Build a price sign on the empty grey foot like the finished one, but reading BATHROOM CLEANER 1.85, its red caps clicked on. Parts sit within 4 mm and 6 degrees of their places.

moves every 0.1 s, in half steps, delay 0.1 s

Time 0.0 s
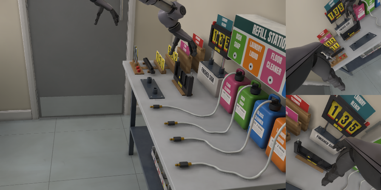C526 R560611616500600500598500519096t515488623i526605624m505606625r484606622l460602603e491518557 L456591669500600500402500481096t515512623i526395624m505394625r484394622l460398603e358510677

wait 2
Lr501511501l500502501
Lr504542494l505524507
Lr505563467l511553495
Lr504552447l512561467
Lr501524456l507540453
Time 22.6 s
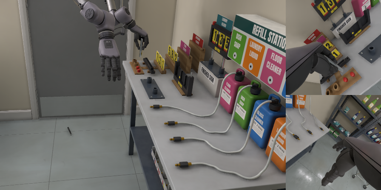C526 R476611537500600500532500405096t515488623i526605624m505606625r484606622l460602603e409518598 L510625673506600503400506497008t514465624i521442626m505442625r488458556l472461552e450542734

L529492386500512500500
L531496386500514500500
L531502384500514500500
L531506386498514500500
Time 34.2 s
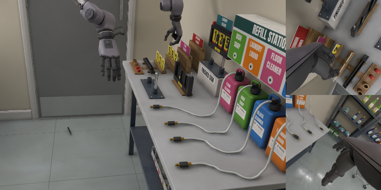C526 R476611537500600500532500405096t515488623i526605624m505606625r484606622l460602603e409518598 L548621699444580521420441510027t515474624i522432625m505432625r489460566l473463559e523504737

L438538593504498512500
L439534592504498512500
L437532595505498511500
L437530592503498509500
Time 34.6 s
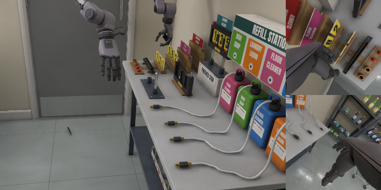C526 R476611537500600500532500405096t515488623i526605624m505606625r484606622l460602603e409518598 L535628718437574522425434506027t515474624i522432625m505432625r489460566l473463559e514507744

L437530592503498509500
L437528592503500509500
L435528594504500508500
L435526594503500507500
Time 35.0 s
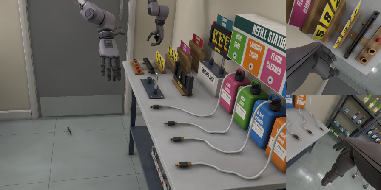C526 R476611537500600500532500405096t515488623i526605624m505606625r484606622l460602603e409518598 L522634737432569523430429504027t515474624i522432625m505432625r489460566l473463559e504510750

L435526594503498507500
L437526592503498507500
L437526592503500507500
L436524590503500507500
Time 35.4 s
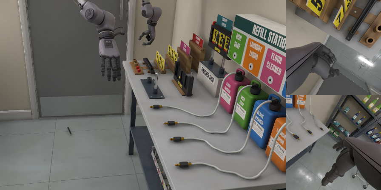C526 R476611537500600500532500405096t515488623i526605624m505606625r484606622l460602603e409518598 L509639757428565523433426502027t515474624i522432625m505432625r489460566l473463559e493514753

L443522582
L456516562502500504500
L469510544
L487504520
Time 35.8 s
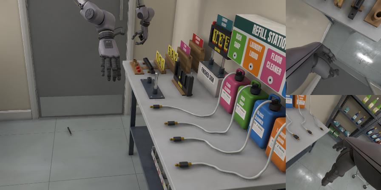C526 R476611537500600500532500405096t515488623i526605624m505606625r484606622l460602603e409518598 L498643772426563524436423501027t515474624i522432625m505432625r489460566l473463559e487518753

L497502508
hold
hold
L497500498499502502500t500502500i500498500m500498500
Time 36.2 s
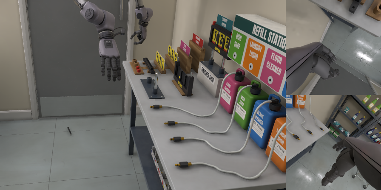C526 R476611537500600500532500405096t515488623i526605624m505606625r484606622l460602603e409518598 L497643774426562524436423501027t515474624i522432625m505432625r489460566l473463559e487518753

L491502496498508503500t500506500i501494500m500494500
L481504492496516507500t500506500i501494500m500494500
L472504491492522509500
L464506488488530511500
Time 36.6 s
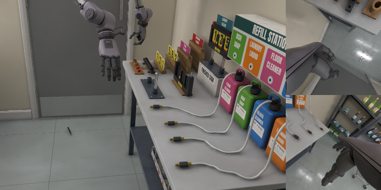C526 R476611537500600500532500405096t515488623i526605624m505606625r484606622l460602603e409518598 L494644773426561529439421508038t515480624i523427625m505427625r489460566l473463559e485519753

L458506487486536514500
L454508482483544518500
L451508480481548518500
L446508476476554518500
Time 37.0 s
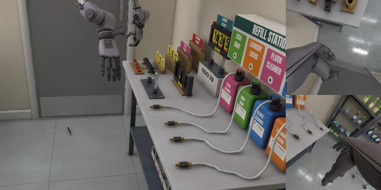C526 R476611537500600500532500405096t515488623i526605624m505606625r484606622l460602603e409518598 L486645770429557542453418532039t515480624i523426625m505426625r489460566l473463559e481521753

L444508472473556518500
L443510470471562519500
L444510468468564520500
L444510465465566520500
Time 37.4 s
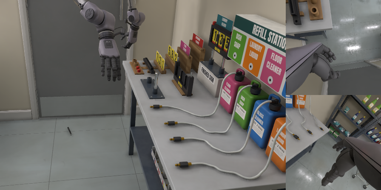C526 R476611537500600500532500405096t515488623i526605624m505606625r484606622l460602603e409518598 L475647765443558558482422561039t515480624i523426625m505426625r489460566l473463559e475523753

L446510462462568518500
L451510458460568517500
L452510456458568516500
L454510453457566515500
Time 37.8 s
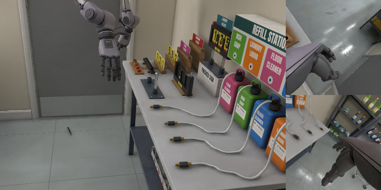C526 R476611537500600500532500405096t515488623i526605624m505606625r484606622l460602603e409518598 L465649757465569563525442577039t515480624i523426625m505426625r489460566l473463559e469525752

L455508451456566512500
L458508448456564509500
L462508446456562509500
L466506446457558507500
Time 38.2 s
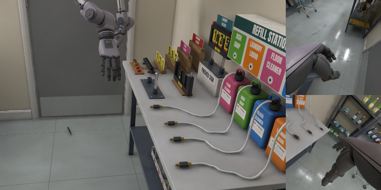C526 R476611537500600500532500405096t515488623i526605624m505606625r484606622l460602603e409518598 L457651747486585550564469570039t515480624i523426625m505426625r489460566l473463559e462527751

L470504447457554507500
L469502449458552506500
L473502451462546503500
L475500455466540501500
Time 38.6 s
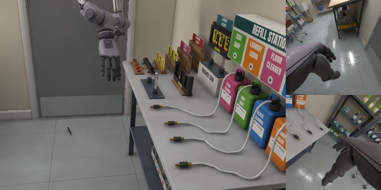C526 R476611537500600500532500405096t515488623i526605624m505606625r484606622l460602603e409518598 L451653735497596526588490547039t515480624i523426625m505426625r489460566l473463559e456529750

L480500458470536502500
L484500466474530502500
L487500472478524500500
L491498482486516500500
